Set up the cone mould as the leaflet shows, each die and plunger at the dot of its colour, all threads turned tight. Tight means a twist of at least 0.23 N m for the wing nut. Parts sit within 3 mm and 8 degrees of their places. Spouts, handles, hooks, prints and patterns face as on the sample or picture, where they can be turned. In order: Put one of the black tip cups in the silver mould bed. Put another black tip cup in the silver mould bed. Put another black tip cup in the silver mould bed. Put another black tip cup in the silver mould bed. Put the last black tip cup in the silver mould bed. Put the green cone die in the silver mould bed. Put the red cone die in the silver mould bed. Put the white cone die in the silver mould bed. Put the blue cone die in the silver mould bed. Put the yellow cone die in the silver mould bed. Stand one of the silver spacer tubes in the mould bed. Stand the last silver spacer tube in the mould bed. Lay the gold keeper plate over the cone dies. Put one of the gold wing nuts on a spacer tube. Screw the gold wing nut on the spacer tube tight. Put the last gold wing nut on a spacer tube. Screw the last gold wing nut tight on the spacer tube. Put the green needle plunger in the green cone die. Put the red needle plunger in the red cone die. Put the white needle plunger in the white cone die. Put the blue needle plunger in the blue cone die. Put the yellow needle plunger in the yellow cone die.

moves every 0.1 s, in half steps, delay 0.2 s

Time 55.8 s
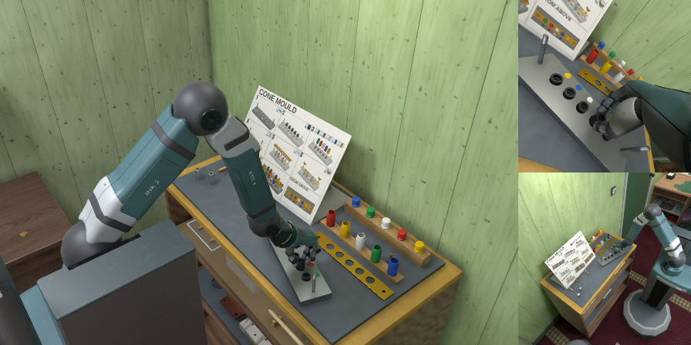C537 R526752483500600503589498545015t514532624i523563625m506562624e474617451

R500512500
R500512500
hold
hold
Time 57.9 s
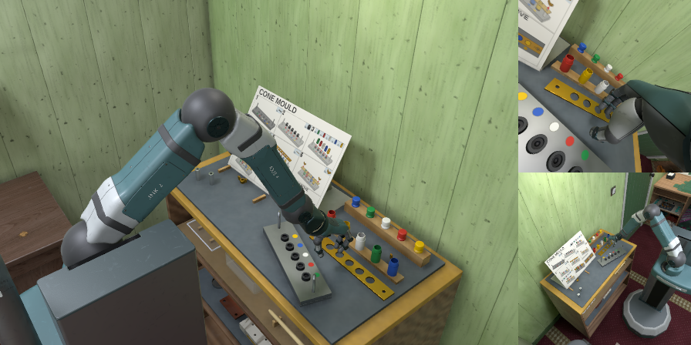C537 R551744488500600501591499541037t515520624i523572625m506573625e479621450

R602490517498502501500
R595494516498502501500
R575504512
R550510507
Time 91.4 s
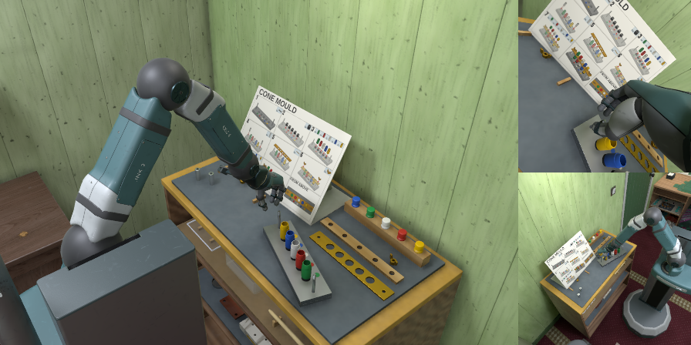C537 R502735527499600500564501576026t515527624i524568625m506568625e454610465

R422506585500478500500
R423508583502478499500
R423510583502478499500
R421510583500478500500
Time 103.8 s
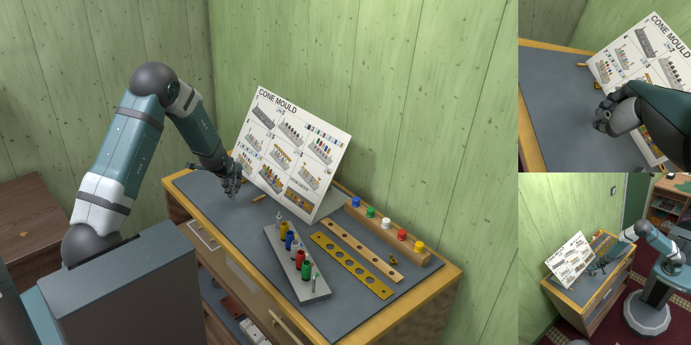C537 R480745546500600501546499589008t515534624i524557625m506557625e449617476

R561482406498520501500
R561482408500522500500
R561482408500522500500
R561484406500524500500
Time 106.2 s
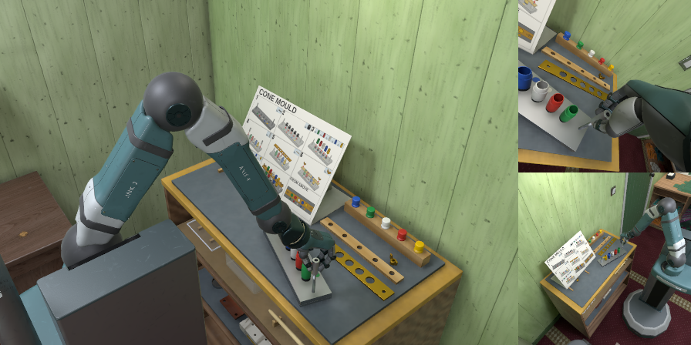C537 R533734463500600500595500531008t515534624i524557625m507557625e465605437

R499508498
R499512498
R498512501
R500512500
R500508500
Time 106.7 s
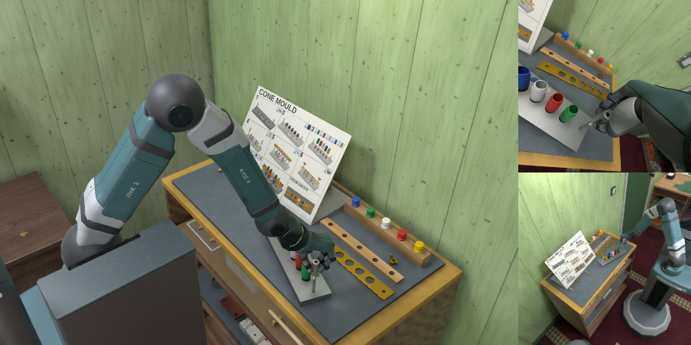C537 R533735463501600502595499530008t515534624i524557625m507557625e466606437

R500504500
hold
hold
R500518500
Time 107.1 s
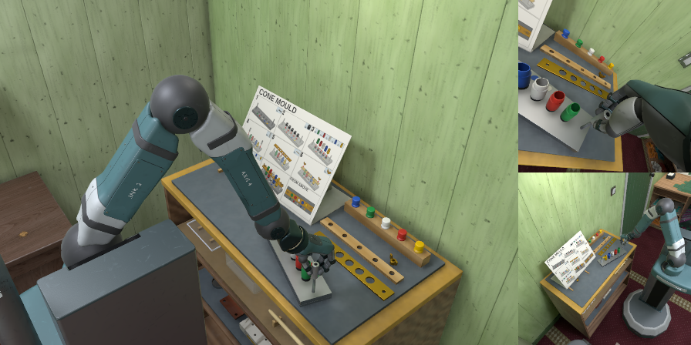C537 R533737463501600502595498530008t515534624i524557625m507557625e468607437

R500538500
R500550500
R500550500
R500546500
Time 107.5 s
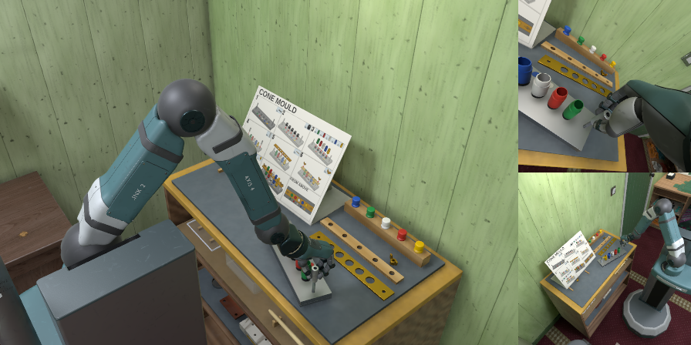C537 R533743463501600502595499530008t515534624i524557625m506557625e472611439

R500540500
R500526500
hold
hold
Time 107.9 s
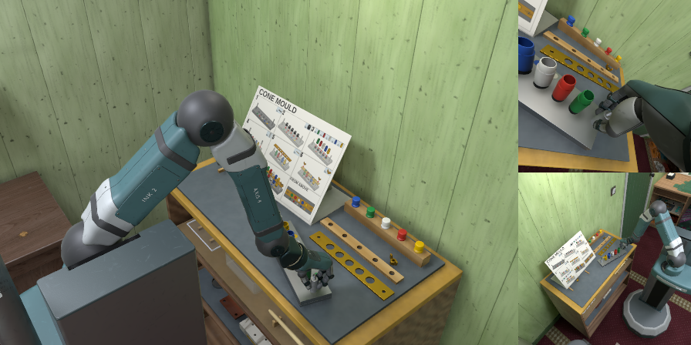C537 R533751463501600502595499530008t515534624i524557625m506557625e478616441

hold
R500502500t500511496i499494498m500495498
Rt500504499i500498499m500498499
R500502500t500499500i500501500m500501500
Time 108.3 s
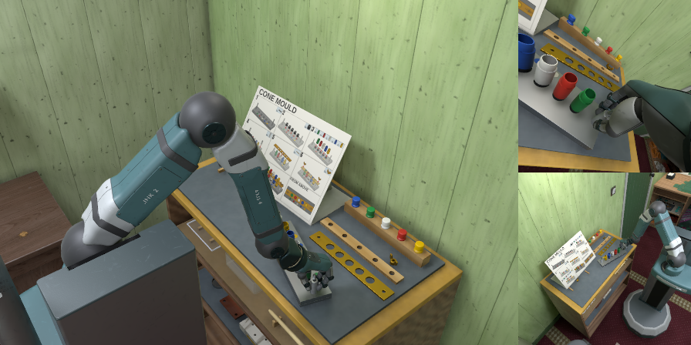C537 R533752463501600502595498530008t515534624i524557625m507557625e478616441

Rt500497500i500504500m500503500
Rt500495500i500505500m500505500
R500500500t500491500i500511500m500512500
R500490500t500494500m500510500
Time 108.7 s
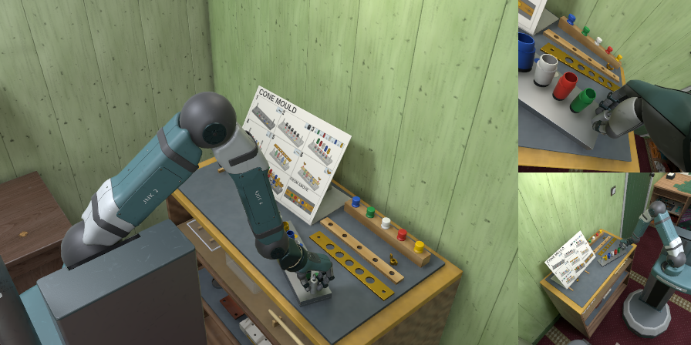C537 R533752463501600502595499530014t515531624i524560625m507560625e479617441

R500476500t500497500i499506500m500506500
R500454500i499501500m500501500
R498438501
R498438501m500499500
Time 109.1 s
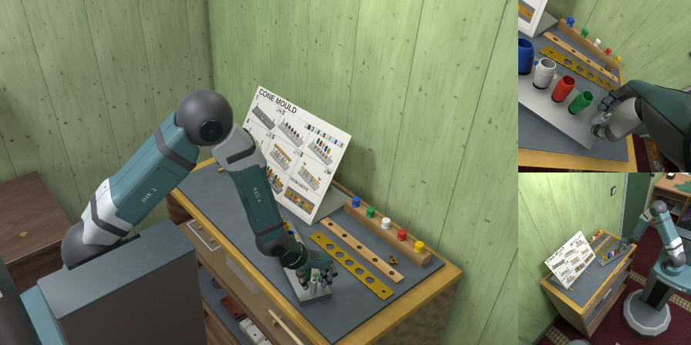C537 R533747463501600502595498530029t515525624i524569625m507569625e475613440

R498448501
R500470500
R502488499
hold
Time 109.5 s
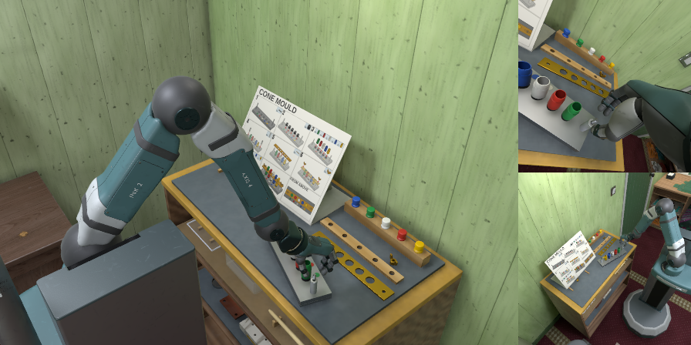C537 R533737463501600502595498530028t515525624i523568625m507568625e467606437

hold
B499500500
B491500500
B477500500
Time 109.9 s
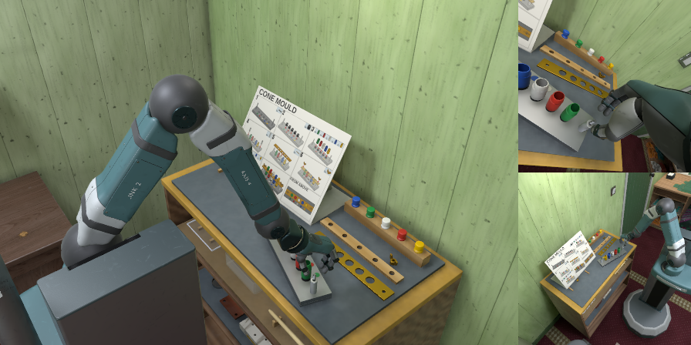C537 R533737463501600502595498530028t515525624i523568625m507568625e467606437

B460500500
B449500500
B445500500
B448500501
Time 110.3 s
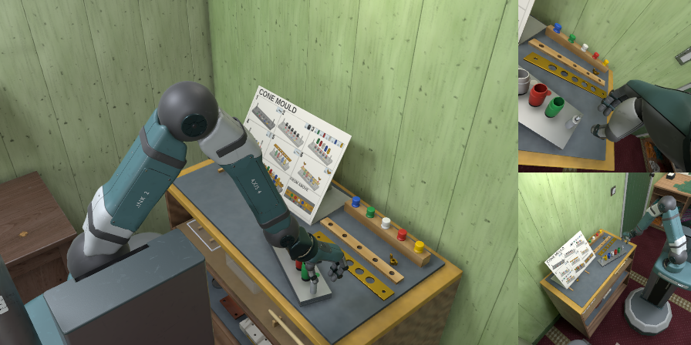C537 R542737451501600502596498530028t515525624i523568625m507568625e476606426

B458500501
B472500500
hold
hold
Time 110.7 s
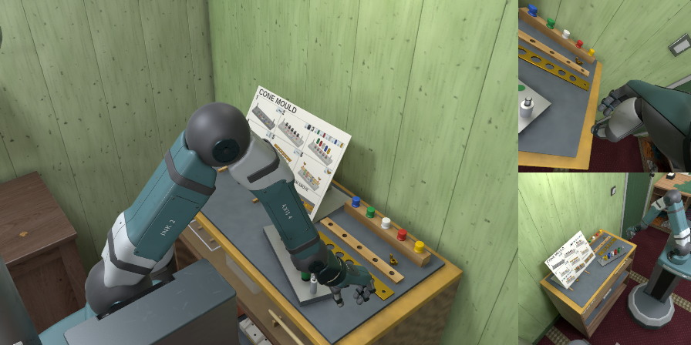C537 R553737437501600502595499530028t515525624i523568625m507568625e487606412

hold
hold
hold
hold
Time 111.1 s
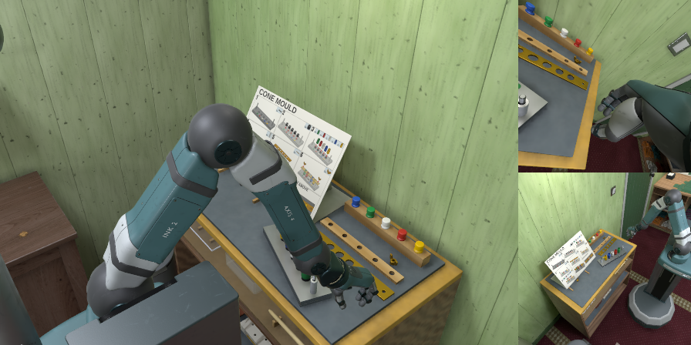C537 R552737437501600502595498530028t515525624i523568625m507568625e487606412

hold
Ri500501500
Rt500495501i500508502m499495497
Rt500482502i497521502m498482483
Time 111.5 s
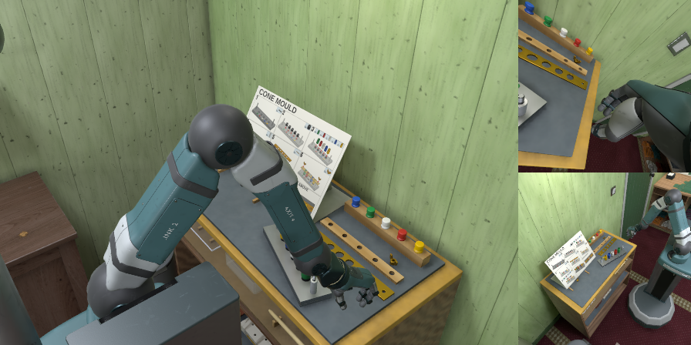C537 R553737437501600502595498530028t515525624i523568625m507568625e487606412

Rt500470501i496531500m499477466
Rt501470498i493528497m501481459
Rt501479497i494517496m501495471
Rt500489497m501498486
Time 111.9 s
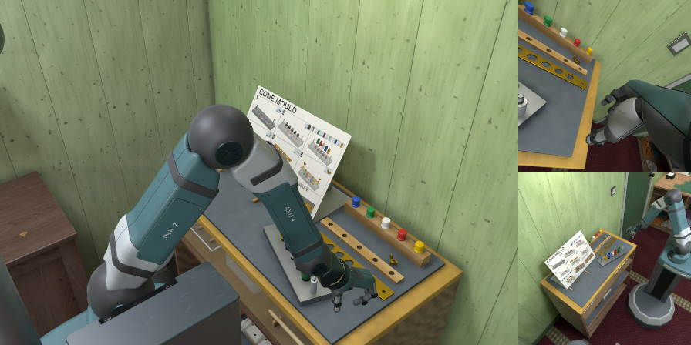C537 R553737437501600502596498530058t515499626i519599626m505544592e487606411

Rm500499494
Rm500499495
Rt500512501i500492501
Rt500516500i500488502m500501498
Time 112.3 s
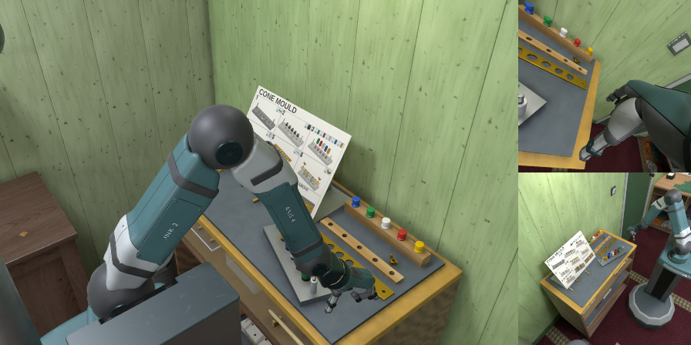C537 R553737437501600502595498530071t515488623i515605624m506543576e487606411

Rt500516497i500487501
Rt500512491
Rt501512484
Rt501508487i500494489
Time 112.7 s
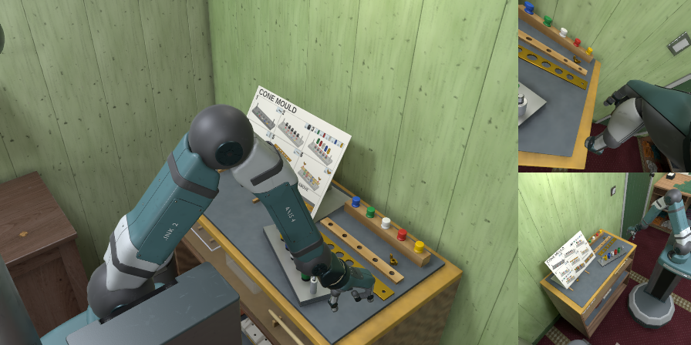C537 R553737437501600502595498530045t515507621i515589627m506544574e487606411

Ri500490484
Rt500502496i501490483
Rt500505498i500499502m500500499
Rt499501499i499504504m500500499
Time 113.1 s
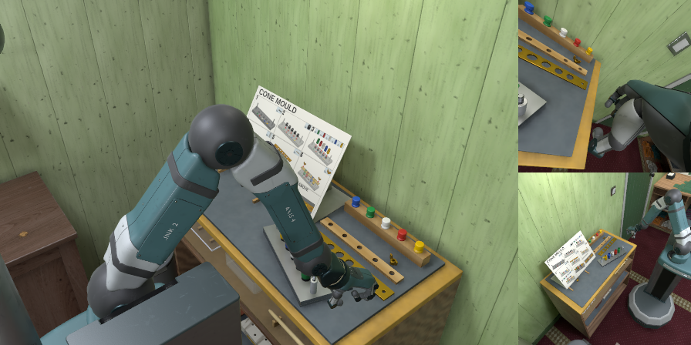C537 R553737437501600502595498530031t516515607i516579611m506544574e487606411

Rt500502500i500498497
Rt500506499i501489490m500500498
Rt501512498i503484490m500500497
Rt500498500i500502498m500500501
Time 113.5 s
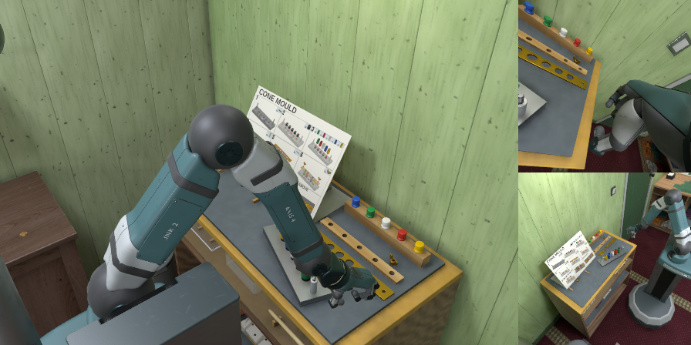C537 R553737437501600502595498530026t516519606i516576610m506544573e487606411

Ri499507501
hold
R502500506500498500500
R503498522500496500500
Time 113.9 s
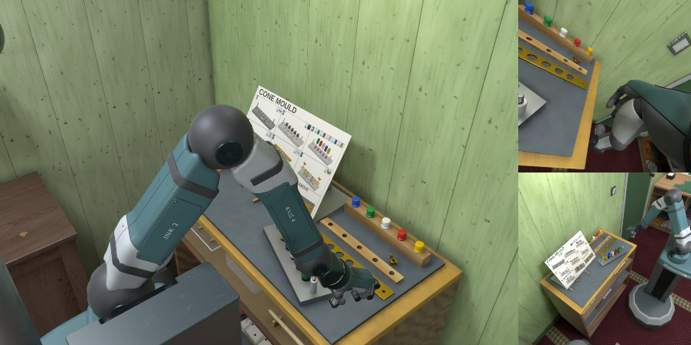C537 R553737437501600502595498530026t516519606i516576607m506544574e487606411

R505500544500490500500t500499500
R509510570500486500500
R512524586500482500500
R513532596498480501500
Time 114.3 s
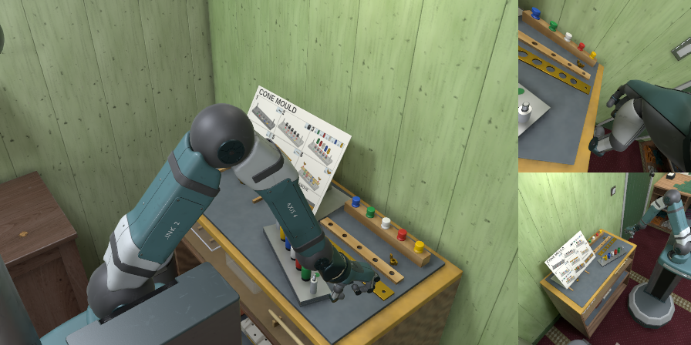C537 R554737445501600502593499535029t516517607i516578608m506544574e488608415

R512536599500482500500
R511538597500482500500
R511540595500484500500
R511542595500484500500
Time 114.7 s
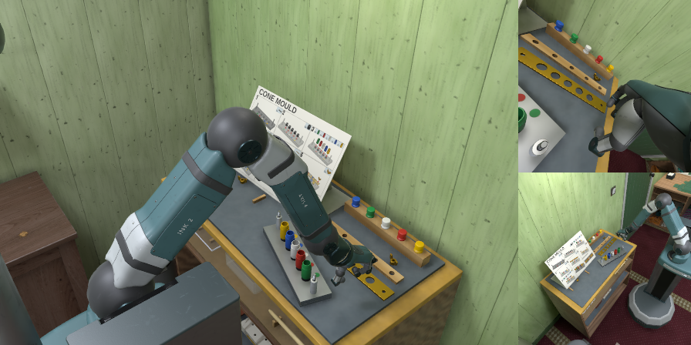C537 R557744465500600501588499547029t516517607i516578608m506544574e493616425

R511544595500486500500
R509546589500486500500
R508546579500488500500
R505540557502492499500
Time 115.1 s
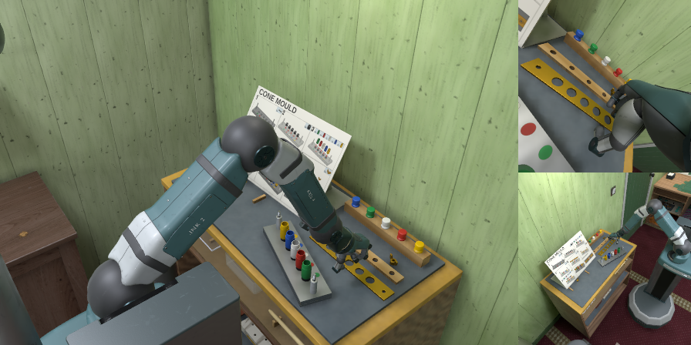C537 R559754483499600500582500557029t516517607i516578608m506544574e497627436

R503528537502496499500
R501514516
hold
hold
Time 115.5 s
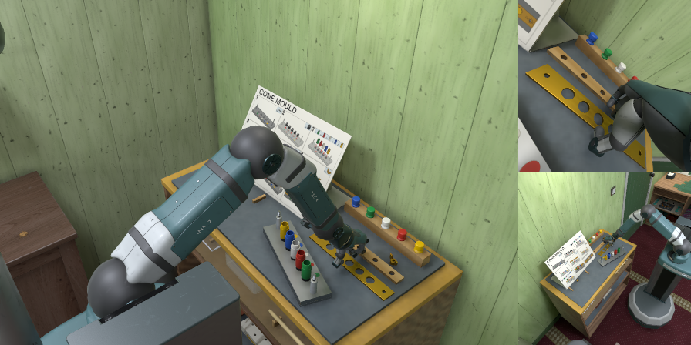C537 R560760492499600500580501560029t516517607i516578608m506544574e499635441

R500510500
R500522500
R500526500
R500522500
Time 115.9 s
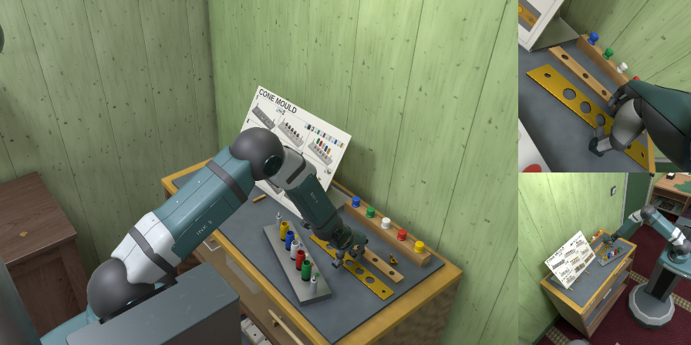C537 R560762492499600500580500560029t516517607i516578608m506544574e500636442

R497514499
hold
R500506500498498501500
R500506500
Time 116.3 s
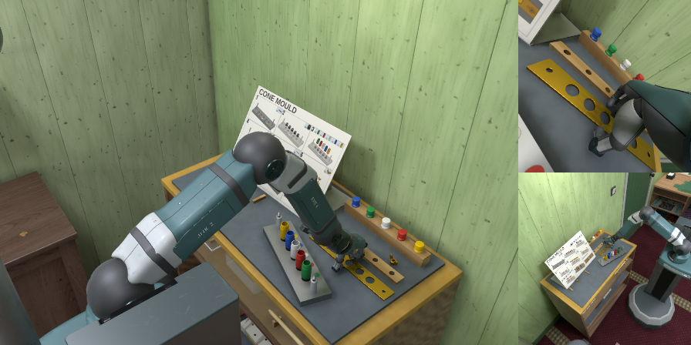C537 R560764492500600501580499560029t516517607i516578607m506544574e501638442

hold
Rt501505500i501495501
hold
R497504499i501495500
Rt500499500i501495500
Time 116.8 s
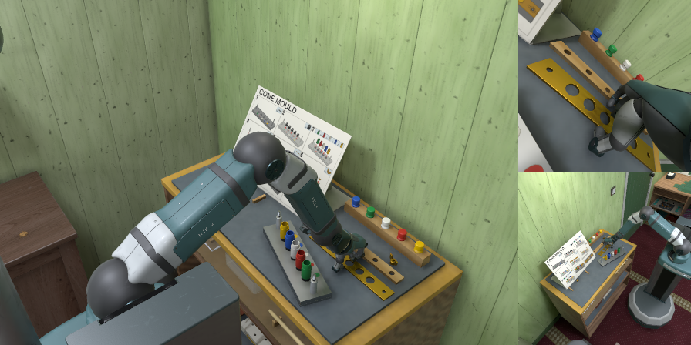C537 R560764492501600501580499560027t516519607i516576608m506544574e501638442

R497504499i501495500
Ri500498500
Rt500503499i500497499m500500499
R497502499m500500498
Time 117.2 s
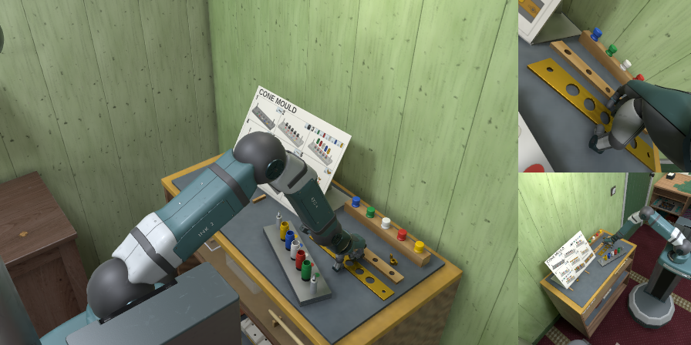C537 R560764492501600500580499560024t516519607i517572608m506544574e501638442

Rt500504499i500497499
Ri500496499m500500498
Ri501495499m500500498
Rt500504499
Ri501494498
Rt500505499i501493498m500500499
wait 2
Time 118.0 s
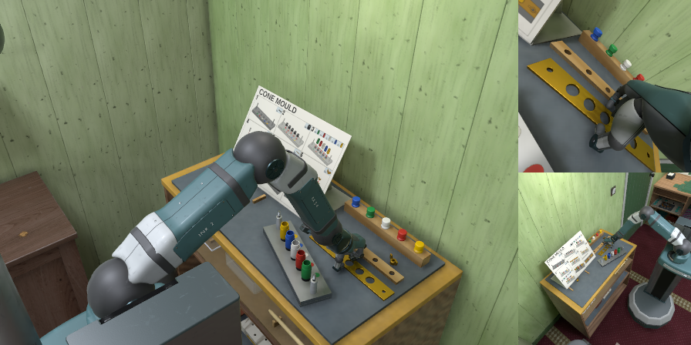C537 R560764492500600500580500560022t516521606i517572608m506544570e501638442

R500490500t500507498i501492497m500500499
R499480498t501508498i502490497m500500498
R500468500t501509497i502489496
R499464498
R500462500t500511496i501488495
R500470500
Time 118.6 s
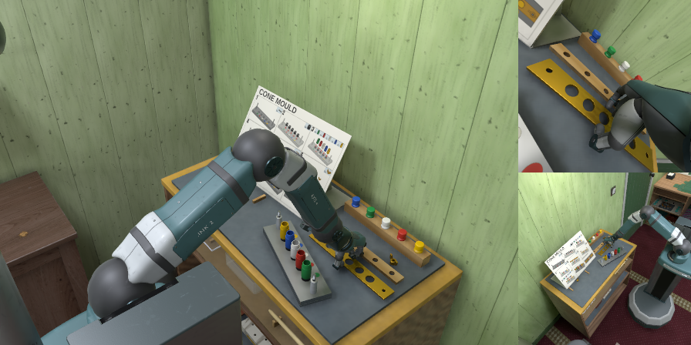C537 R560760492500600500580500560022t517521607i517571608m506544568e499634441

Rt500513496i502487495m500500499
hold
R500496500
Rt500514495i502486494m500500499
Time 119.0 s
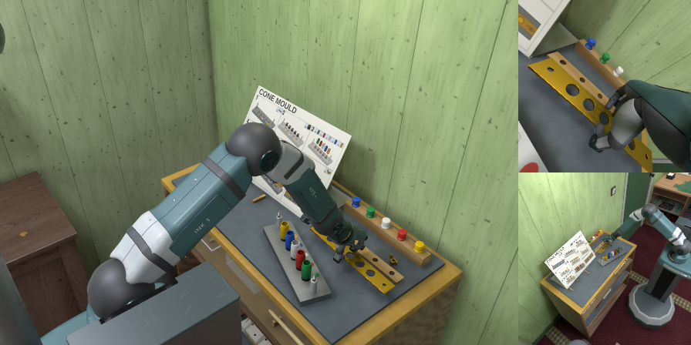C537 R560756492500600500580500560022t517521607i517571608m506544568e498632440

hold
Rt501516494i503485493
R500490494500502500500
R499480484t501517493i503484492m500501499
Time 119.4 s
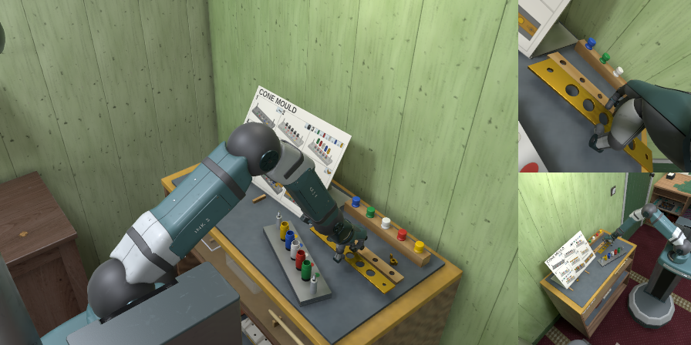C537 R560756492500600500580500560022t517521607i517571608m506544567e498632440

R500468466500504500500
R499462450500508500500t501518493i503483492
R499462437500510500500
R500464433498510501500t500519493i503482491m500500499
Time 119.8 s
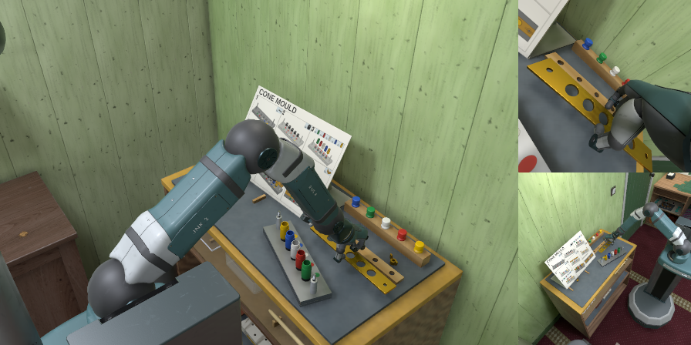C537 R560752487500600500581500559022t517521607i517571608m506545566e496626436

R501466430499512503500
R501468429499512503500t501520492i502481490m500500499
R500470427498512501500
R502472426498512501500t502521491i504480490m500500499
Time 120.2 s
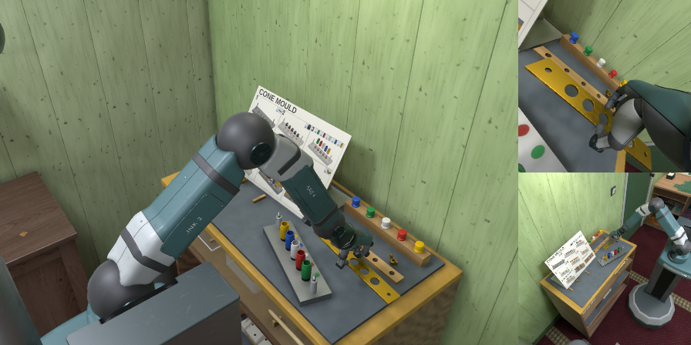C537 R560745474499600500586501552022t516521608i517571608m506545565e494619429

R502472426498514501500
R502474426498514501500t501523490i504479489m500500499
R500478427498514501500
R501482429498514501500
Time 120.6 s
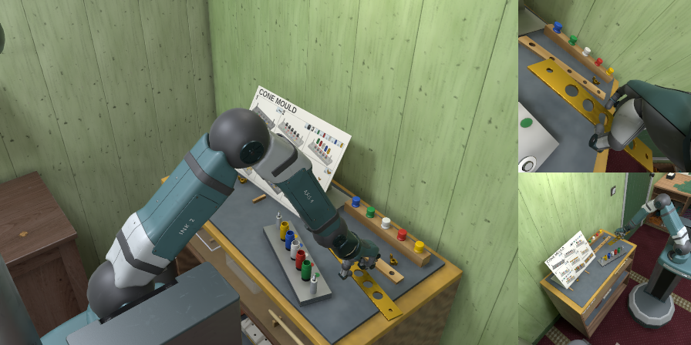C537 R560740459499600499590502544022t517521608i518571608m506545564e492613421

R500490439498512501500
R501498456498508501500
R499504471498506501500
hold
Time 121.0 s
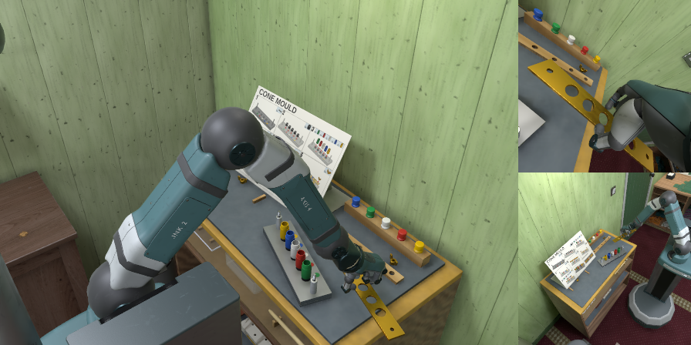C537 R560737447498600499593502536022t517521608i517571608m506545564e490610416

hold
hold
B501500500
B507500500
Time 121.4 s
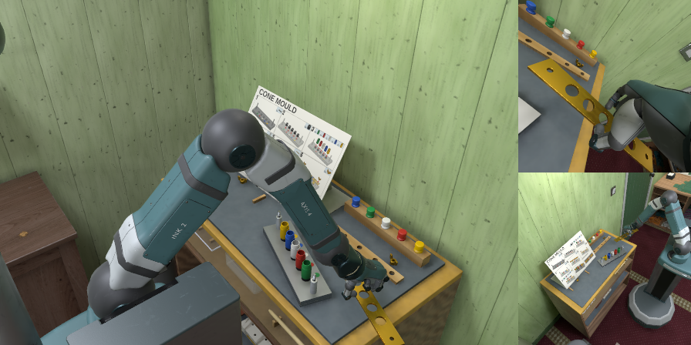C537 R560738444498600499594502534022t517521608i517571608m506545564e491610415

R500496500500500500500 B518500500
B532500500
B545500500
B555500500
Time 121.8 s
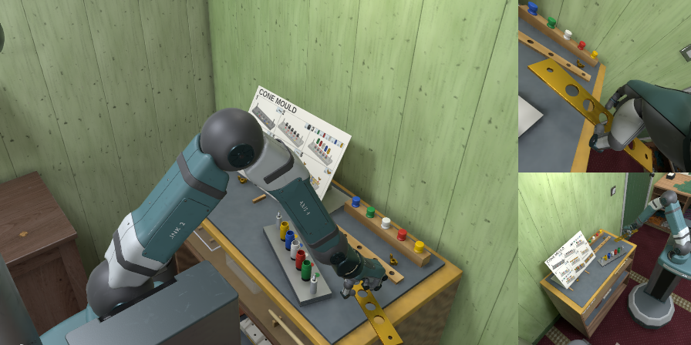C537 R558738447498600499594503534022t517521608i517571608m506545564e487610420

B561500499
B565500499
B567500499
B565500500
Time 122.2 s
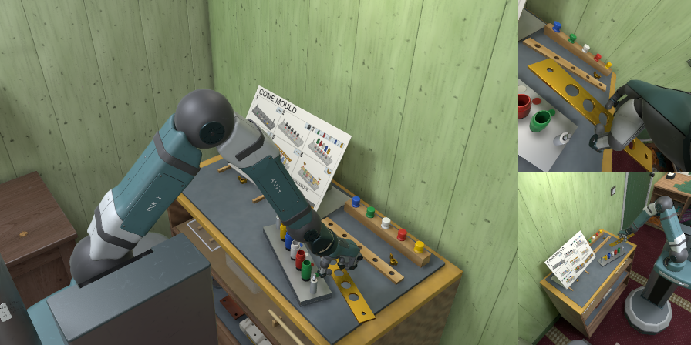C537 R543738466498600499594502534022t517521608i517571608m506545564e472610439

B559500500
B552500500
B541500500
B529500500
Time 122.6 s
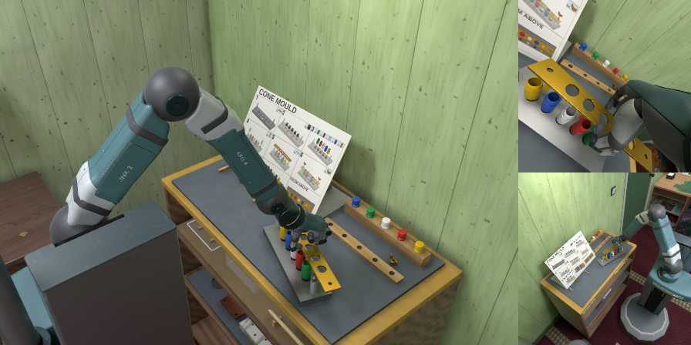C537 R528738486498600499594502534022t517521608i517571608m506545564e457610459

R501498497 B515500500
hold
hold
hold
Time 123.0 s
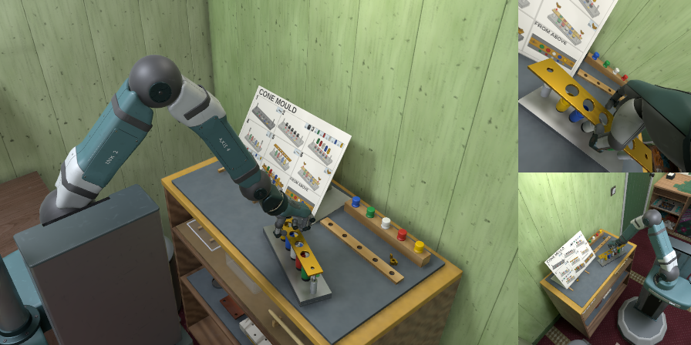C537 R521738495498600499594502534022t517521608i517571608m506545564e452610465

hold
hold
hold
hold
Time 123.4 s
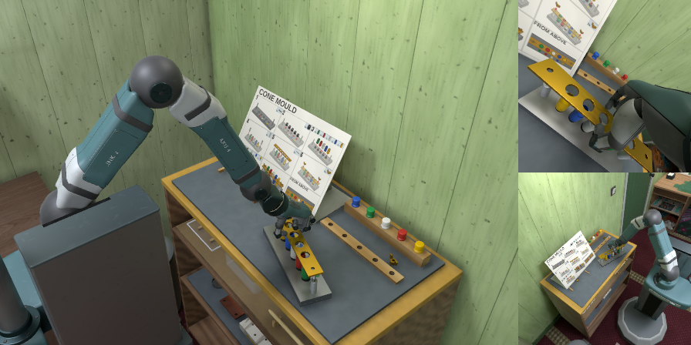C537 R522738494498600499594502534022t517521608i517571608m506545564e452610465

R502498499
R506502498
R507504496498500501500
R507504496
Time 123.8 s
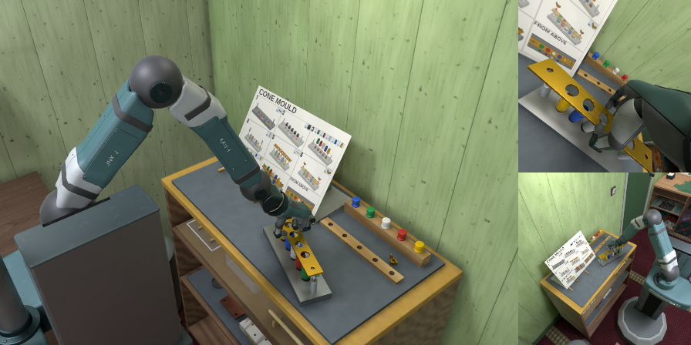C537 R522738494498600499594502534022t517521608i517571608m506545564e453611465

R503506497
R500508500
R498510501
R498510501
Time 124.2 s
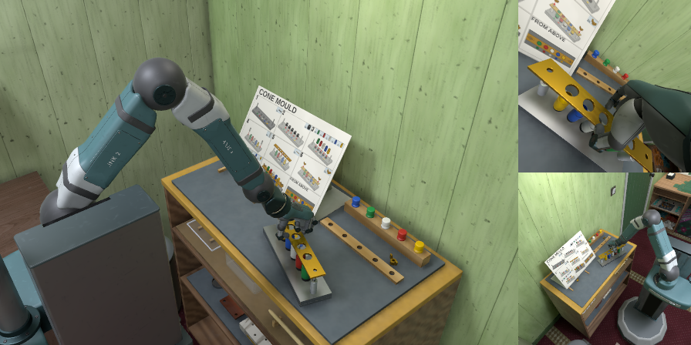C537 R523740494497600498594503534022t517521608i517571608m506545564e454612465

R499510498
R500508500
R500508500
R500508500
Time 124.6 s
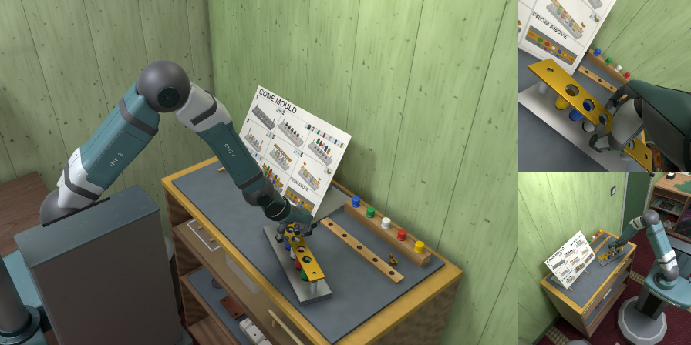C537 R523743494497600498594503534022t517521608i517571608m506545564e456613466

R499510498
R499508498
R500508500
R500508500
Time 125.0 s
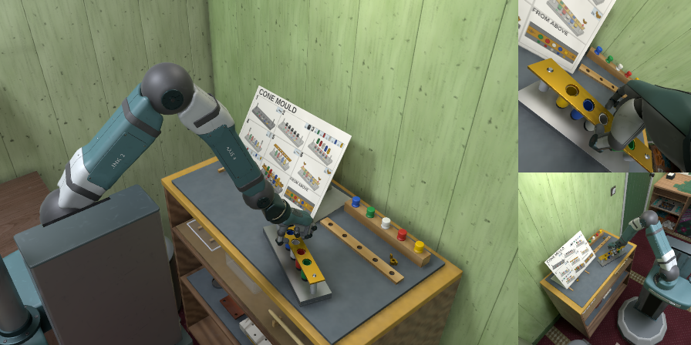C537 R523745494497600498594503534022t517521608i517571608m506545564e458615467

hold
hold
hold
R500502500t500517494i503484493m500500499
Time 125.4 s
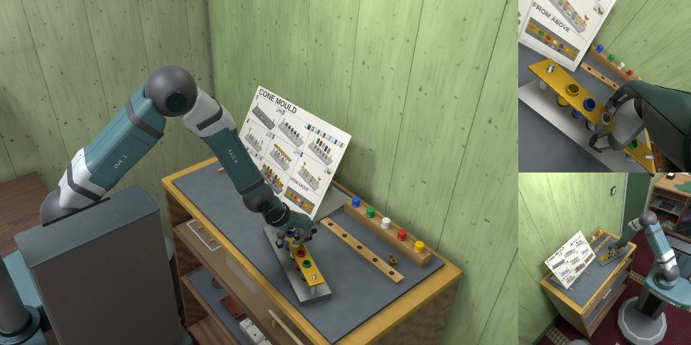C537 R523747494497600498594503534022t517521608i517571608m506545564e458616467

Rt500505499i501495499m500500499
Rt500499500i500501500m500500501
Rt499496500i499504500m500500501
R498502501t498494500i499507500
R498500501t499496500m500499505
